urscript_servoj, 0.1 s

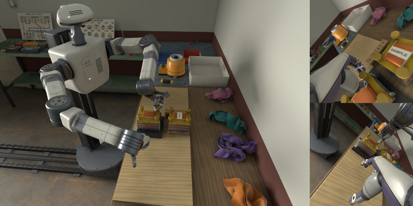R joints 92 34 -95 39 130 -100 -106, 628 -298 142, 0 0 -100, -41 91 0, 96, tips 15 -10 123, 24 103 125, 6 105 125, -10 40 66, -21 39 60. L joints 104 -2 -113 70 100 -109 160, 550 25 134, -1 0 -100, 7 -100 0, 23, tips 15 -27 124, 24 -65 126, 6 -65 126, -10 -40 66, -21 -39 60. Torso joints 614. Base. Camera 963 -698 807, -41 68 -61, 86 50 -2
servoj([1.6038, 0.5895, -1.6587, 0.6820, 2.2645, -1.7477, -1.8500]) # right
rq_move(0) # right
set_thumb([0.015, -0.010, 0.123]) # right
set_index([0.024, 0.103, 0.125]) # right
set_middle([0.006, 0.105, 0.125]) # right
set_ring([-0.010, 0.040, 0.066]) # right
set_little([-0.021, 0.039, 0.060]) # right
servoj([1.8227, -0.0341, -1.9725, 1.2255, 1.7467, -1.8979, 2.7841]) # left
rq_move(194) # left
set_thumb([0.015, -0.027, 0.124]) # left
set_index([0.024, -0.065, 0.126]) # left
set_middle([0.006, -0.065, 0.126]) # left
set_ring([-0.010, -0.040, 0.066]) # left
set_little([-0.021, -0.039, 0.060]) # left
set_torso([0.614])
set_base([0.000, 0.000, 0.0000])

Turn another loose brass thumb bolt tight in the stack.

servoj([1.6031, 0.5882, -1.6587, 0.6785, 2.2647, -1.7490, -1.8515]) # right
set_index([0.024, 0.104, 0.125]) # right
set_middle([0.006, 0.104, 0.125]) # right
servoj([1.8233, -0.0332, -1.9736, 1.2275, 1.7442, -1.8952, 2.7793]) # left
rq_move(239) # left
set_thumb([0.015, -0.030, 0.124]) # left
set_index([0.024, -0.059, 0.125]) # left
set_middle([0.006, -0.062, 0.125]) # left
set_ring([-0.010, -0.040, 0.065]) # left
set_base([0.000, 0.000, -0.0003])
